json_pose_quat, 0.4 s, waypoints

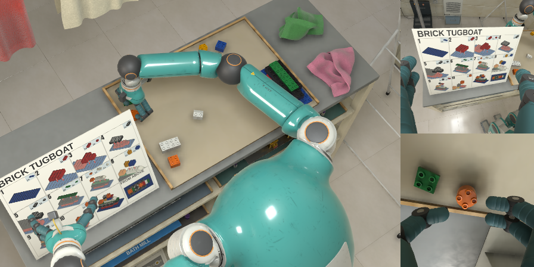R 597 9 54, -1 1 -100, -100 -9 1, 43, tips 0 -30 129, 12 29 131, -12 29 131. L 328 426 379, 72 -37 -58, -38 -92 11, 126, tips 0 75 145, 12 -74 147, -12 -74 147. Base. Camera -225 591 1720, 32 -36 -87, -68 -73 5
{"right": {"position": [0.597, 0.009, 0.054], "rotation": [0.000, 0.738, -0.675, -0.009], "gripper": 0.043, "thumb": [0.000, -0.030, 0.129], "index": [0.012, 0.029, 0.131], "middle": [-0.012, 0.029, 0.131]}, "left": {"position": [0.328, 0.426, 0.379], "rotation": [0.137, 0.877, -0.148, 0.436], "gripper": 0.126, "thumb": [0.000, 0.075, 0.145], "index": [0.012, -0.074, 0.147], "middle": [-0.012, -0.074, 0.147]}, "base": [0.000, 0.000, 0.000]}

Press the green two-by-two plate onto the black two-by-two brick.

{"right": {"position": [0.598, 0.008, 0.048], "rotation": [-0.001, 0.737, -0.676, -0.008], "gripper": 0.042, "thumb": [0.000, -0.031, 0.129], "index": [0.012, 0.030, 0.131]}, "left": {"position": [0.327, 0.426, 0.379], "rotation": [0.135, 0.878, -0.146, 0.435]}}
